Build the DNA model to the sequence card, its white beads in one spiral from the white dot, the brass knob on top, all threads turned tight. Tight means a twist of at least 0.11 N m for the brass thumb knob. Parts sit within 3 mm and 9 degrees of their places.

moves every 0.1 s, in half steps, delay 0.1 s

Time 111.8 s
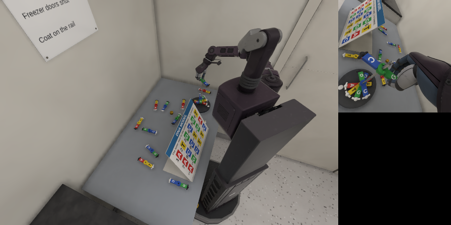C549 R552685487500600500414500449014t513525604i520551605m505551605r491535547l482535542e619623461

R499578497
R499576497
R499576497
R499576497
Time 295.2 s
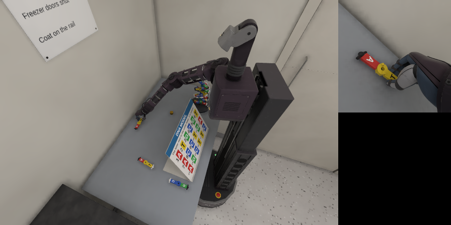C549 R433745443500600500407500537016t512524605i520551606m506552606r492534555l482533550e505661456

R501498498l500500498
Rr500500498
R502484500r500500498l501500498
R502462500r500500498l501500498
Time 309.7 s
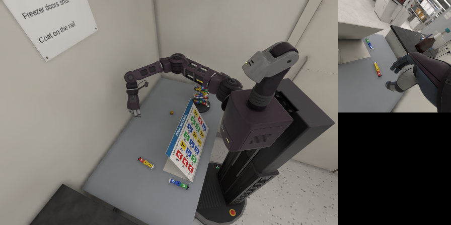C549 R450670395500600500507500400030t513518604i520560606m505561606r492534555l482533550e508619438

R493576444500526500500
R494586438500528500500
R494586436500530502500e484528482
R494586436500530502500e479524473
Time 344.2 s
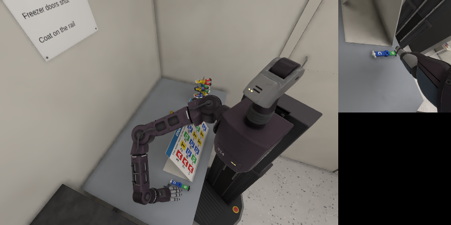C549 R483732303497600499596503528024t546587563i522618585m504629586r486622582l466603572e467649346

R436504530499512506500
R451514537498510508500
R473524542497508512500i500499500
R499532550497504517500i500502497
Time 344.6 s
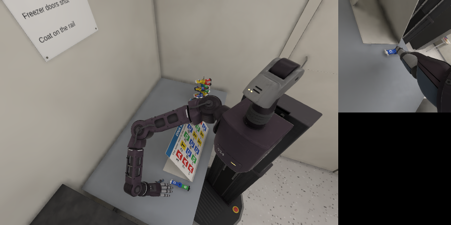C549 R471734310493600498598507521024t546587563i522618584m504629586r486622582l466603572e465648351

R518534557497502517500
R523530548497500512500
R516524532
R508514514
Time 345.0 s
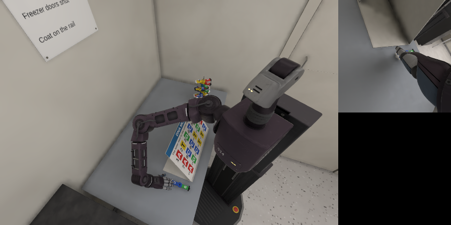C549 R474741320483598496597517519024t546587563i522618585m504629586r486622582l466603572e466649361

hold
R503500499
hold
hold
R503504499
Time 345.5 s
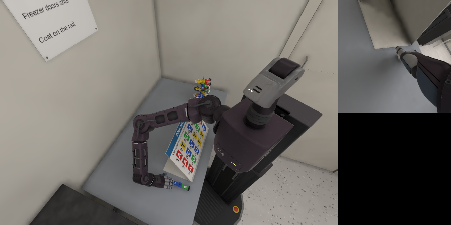C549 R474742321483598496597517519024t546587563i522618585m504629586r486622582l466603572e466649362

R501508498
R501512498e501504491
R501512498i500499500
R501508498i500502497
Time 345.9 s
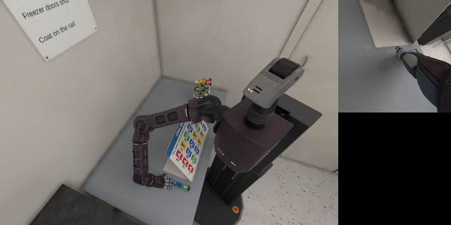C549 R474744321483599496597517519024t546587563i522618585m504629586r486622582l466603572e466650361

R501504498
R499502490
R493502480501500498500
R486504464502500497500m499499501
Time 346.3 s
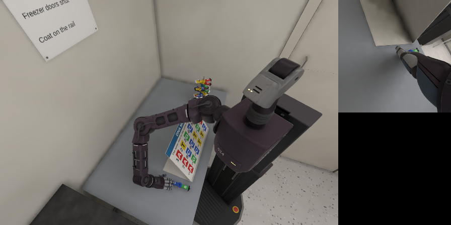C549 R473745320484599496597517520024t546587563i522618585m504630584r486622582l466603572e466651359

R480508454502500492500
R481512450504500486500m499498502
R483516453504500481500
R485514461503500483500
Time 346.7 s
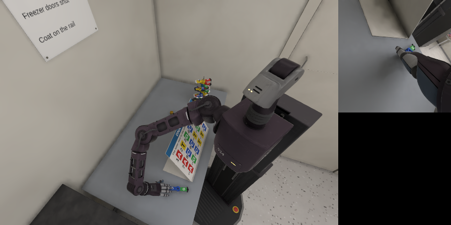C549 R470746311492600499598508520024t546587563i522618585m504630585r486622582l466603572e468655350

R492510474503502488500m499498502
R496492486501502494500
R499470495m499498502
R501448498m500500501e472454521
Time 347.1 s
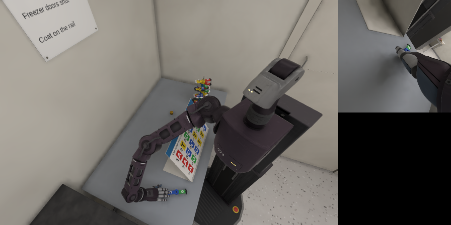C549 R468747306500600500598500519023t546587563i522618585m503628586r486622582l466603572e473661340

R502434501m501501499e465438524
R502432501i500499500e469440521
R503440499i500502497
R503464499
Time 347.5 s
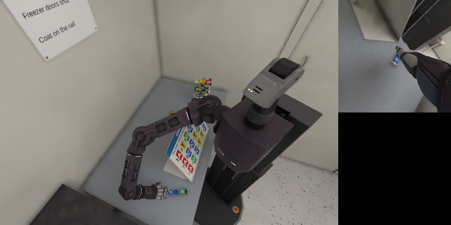C549 R468735306499600500598501519023t546587563i522617586m504628586r486622582l466603572e467650345

hold
R503496499
R503498499
hold
Rt503499501i501502498
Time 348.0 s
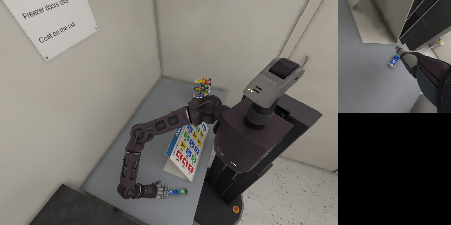C549 R468731307500600500598500519024t546587563i522618585m504629586r486622582l466603572e466647347

Rt516484509i500495505m500495505r500493507l500499501
Rt518460525i499484513m501484513r501463519l502482513
Rt500436537i498477517m501469518r504425506l509447512
Rt465422534i498478514m501468514r506421470l514433488
Rt454436520i499485508m501479507r505448459l512449468
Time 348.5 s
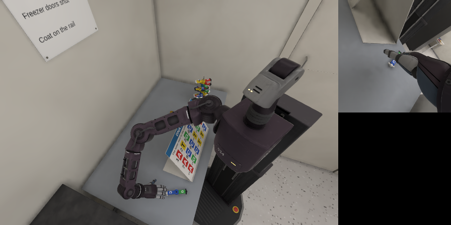C549 R468731307500600500598500519049t561543592i521601598m505607601r488567599l472569588e466647347

Rt463461505i499491504m501489502l509478468
Rt482481498l505497485
Rt490493498r500500495l502500495
R509498501500494500500t494512500i500485501m500487500r500501495l501501496
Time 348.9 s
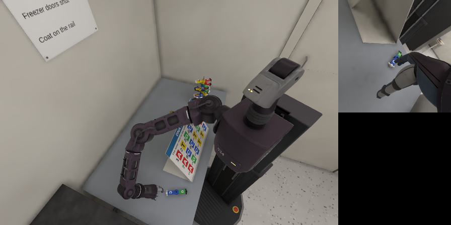C549 R468731307500600500598500519081t519492604i520590604m506591605r492533560l482532554e466647347

R521494500500486500500t496515501
R536490502500478500500t498514500i500487500m500488500r500500498
R550488506500470500500t499510500i500489500m500488500
R559486506500464500500t499512500i500487500m500488500
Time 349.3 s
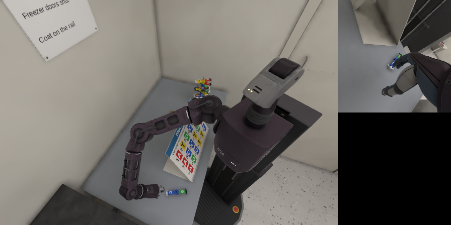C549 R471731307500600500596500527060t513504605i520575605m506578605r492534555l482533550e465646346

R562484505500460500500t500508500i500488500m500488500e496482486
R562484505500460500500t500506500i500495500m500490500e498482480
R561486507501462498500t500504500i500497500m500495500
R561486507501462498500m500496500
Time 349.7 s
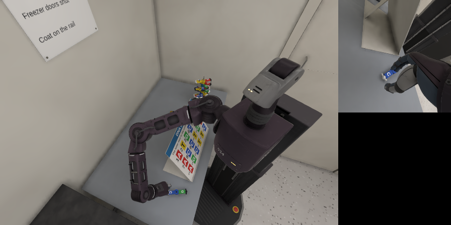C549 R483728308500600499586501552037t513514605i520562605m506564605r492534555l482533550e465643344

R562484505502460501500t500499500i500499500m500499500
R560484504502460501500t501505499i500496499m500496499e505486464
R558486503500460500500t500501500i501500500m499500500e506478453
R555488504500462500500t501507499i500497500m500497500e509476448
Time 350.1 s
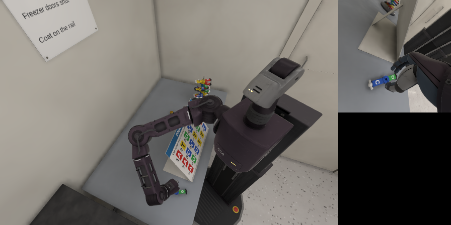C549 R495725309500600500568500573032t513516605i520560605m506561605r492534555l482533550e465641339

R548488505500462500500t499500500i500502500m500501500
R541488505501462498500t500499500i500501500m500501500
R535492504501460498500e515492458
R529494503500460500500e518490453
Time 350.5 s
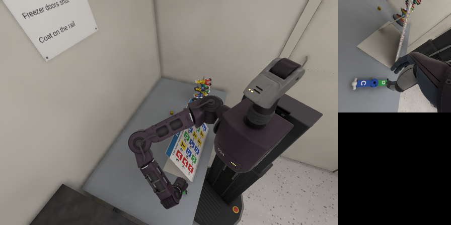C549 R504723310500600500547500589028t513519604i520560605m505560605r492534555l482533550e467638330

R521494500500460500500e518490457
R514496499500462500500e515494467
R507500500500462500500e515498470
R504512500502462501500
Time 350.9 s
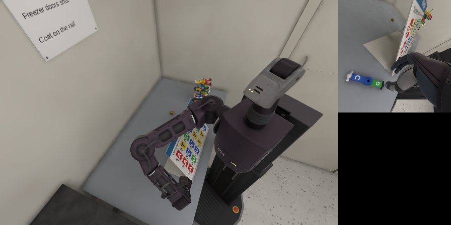C549 R508722311500600500521500598030t513518604i520560605m505561605r492534555l482533550e471636322

R503528499502462501500
R503544499500470500500
R503554499
R503548499
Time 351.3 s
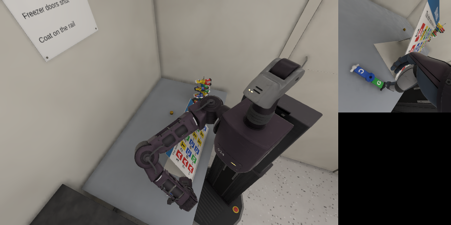C549 R509727311500600500496500600030t513518604i520560605m505561605r492534555l482533550e474639317

hold
R502506501
hold
hold
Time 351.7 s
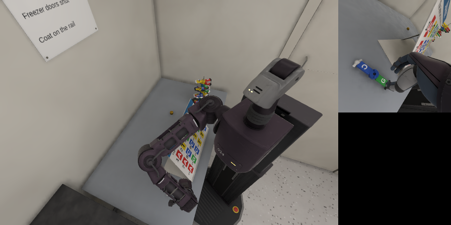C549 R509733311500600500494500600030t513518604i520560605m505561605r492534555l482533550e476644316

R499522497
R499546497
R500554500
R500546500
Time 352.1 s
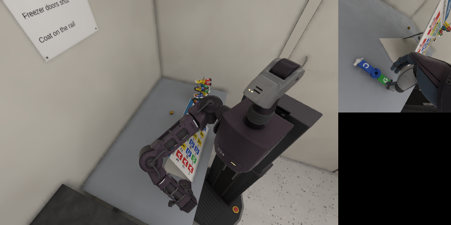C549 R508737311500600500494500600030t513518604i520560605m505561605r492534555l482533550e477647316

R503534499
R503524499e511512493
Re507502492
hold
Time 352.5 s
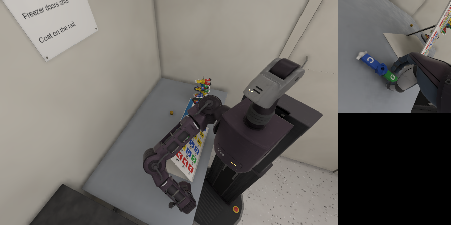C549 R508745311500600500494500600030t513518604i520560605m505561605r492534555l482533550e480653316

hold
hold
Rt500505500i500496500m500496500
hold
Ri500496500m500496500
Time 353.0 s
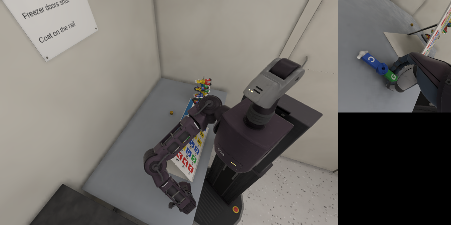C549 R508745311500600500494500600027t513520604i520559605m505559605r492534555l482533550e480653315

Rt500504500i500496500m500496500
Rt500504500i500496500m500496500
Ri500496500m500496500
Rt500504500i500495500m500495500
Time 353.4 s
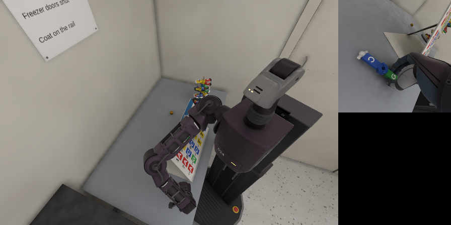C549 R508745311500600500494500600017t513524605i520554605m505554605r492534555l482533550e480652315

Rt500503499i500499499m500499499
Rt501511497i499496499m500496498r500500499l500500499
Rt502518494i498493498m500494497r500500497l500500498
Rt502519493i498491497m500492496
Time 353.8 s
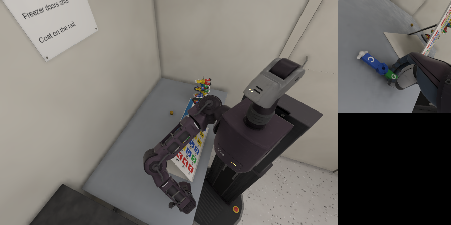C549 R508745311500600500494500600016t513525604i520553605m505553605r492534555l482533549e480652315

Ri499490497m500491497l501500498
R503484499t501518494r500500498l501500498
R503462499m499491497r500500498
R498434496500506500500r500500498l500500498
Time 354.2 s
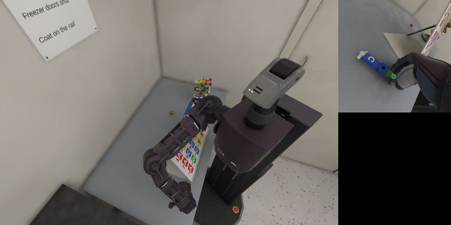C549 R508743311500600500494500600014t513526604i520553605m506553605r492534552l483533547e480652315

R491412488500516500500
R485406482502526501500r500500498l500500498
R481414477502536501500
R479430476502540501500e475448523
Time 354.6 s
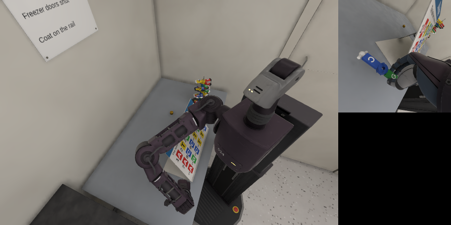C549 R506727308500600500507500600014t513526604i520553605m505553605r492533550l482533545e474641318

R477438473500542500500r500501498l500501499e482444515
R478442471500540500500e486444513
R479444472500540500500e489446512
R478446474500540500500e490448513
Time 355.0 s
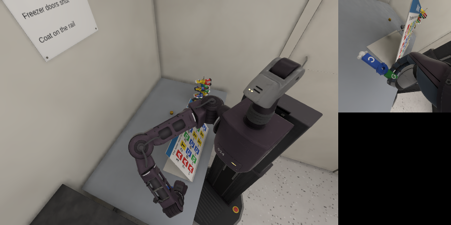C549 R501714303500600500535500594014t513526604i520553605m505553605r492534548l482534544e470630322

R478446474500542500500
R478446474500542500500t502518493r500501499l500501499e492462518
R478444474500542500500e490464525
R477444473500540500500e492468521
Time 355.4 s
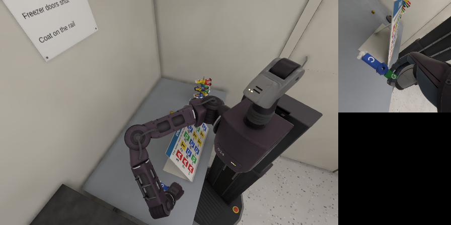C549 R496703298500600500560500580014t513526604i520553605m505553605r492535547l482535543e468621325

R478444474500540500500
R478446474500540500500
R480446475500540500500
R480446475500540500500
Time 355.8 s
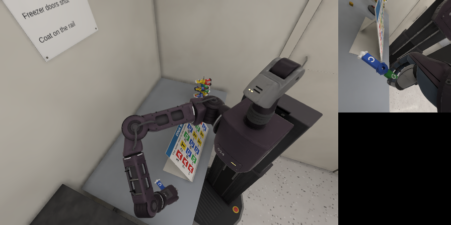C549 R491692293500600500580500560014t513527604i520553605m505553605r492535547l482535543e466615330

R478444474500540500500e498470520
R478444474500540500500e500468516
R481444473500540500500e499476518
R480446475500542500500e496486523
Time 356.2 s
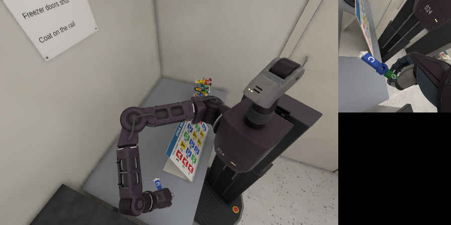C549 R487681287500600500593500536014t513527604i520553605m505553605r492535547l482535543e466609334

R478444474500542500500e497486521
R478444474500540500500e500480516
R478444474500540500500e502476513
R478446474500540500500e504472514
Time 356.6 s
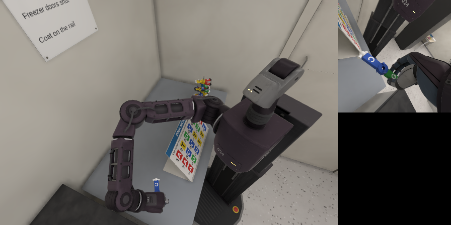C549 R482670282500600500600500508014t513527604i520553605m505553605r492535547l482535543e465605338

R478444474500542500500
R482450476500538500500
R486460480500530500500
R492472486499520502500
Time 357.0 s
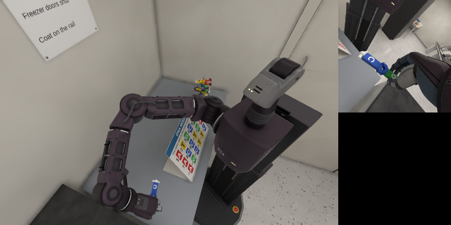C549 R477660277500600500598500481014t513527604i520553605m505553605r492535547l482535543e466600341

hold
hold
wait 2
Rt503517494i498490496m500490496r499501500
hold
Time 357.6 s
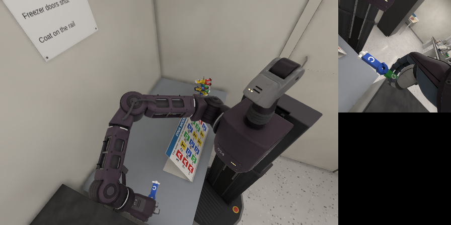C549 R476658276500600499597500475014t513527604i520553605m505553605r492535547l482535543e466599342

R504500500
hold
hold
hold
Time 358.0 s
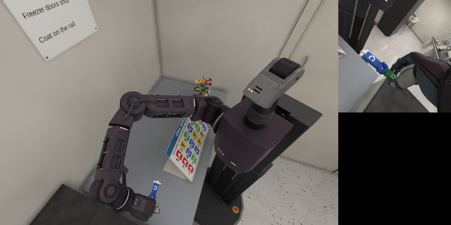C549 R476658276500600500597500475014t514526604i520553605m506552605r491536547l482535543e466599342

B500500499
B500500496
Rt500518494m499492496 B500500490
B500500484
B500500478
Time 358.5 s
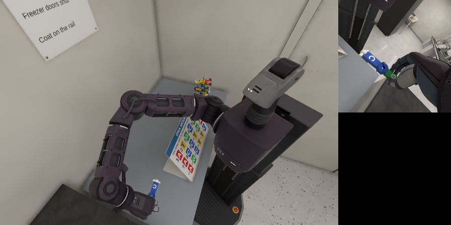C549 R475658278500600500596500473014t514526604i520552605m506552605r491536547l482535543e466599343

B500500473
B500500468
B500500463
B500500458
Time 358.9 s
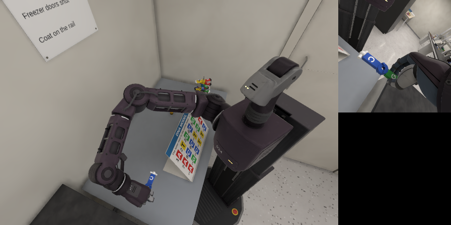C549 R471658287500600500594500465014t513526604i520552605m505552605r491536547l482535543e467599352

B500500452
B500500449
B500500445
B500501440
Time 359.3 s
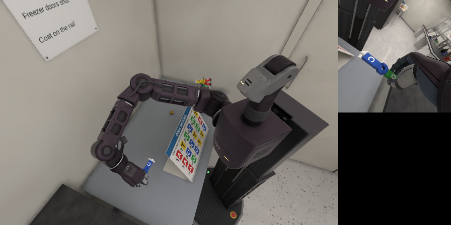C549 R465658303500600500588500452014t513526604i520552605m505552605r491536547l482535543e471599367

B500501437
B500500433
B500500429
B500500426
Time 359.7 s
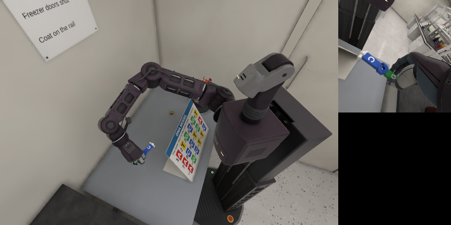C549 R461658325500600500576500436014t513526604i520552605m505552605r491536547l482535543e479599386

B500500423
R504498498502500500500 B500500422
B500500418
B500500416
